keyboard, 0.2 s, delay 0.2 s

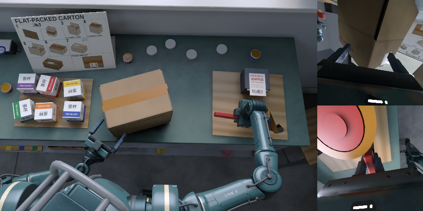R 358 1174 316, -7 99 9, -14 8 -99, 22. L -199 1125 253, 56 0 83, -83 -1 56, 110. Base. Camera 1265, 0 95 30, 100 0 0

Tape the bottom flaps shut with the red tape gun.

R> d2 f17 x21
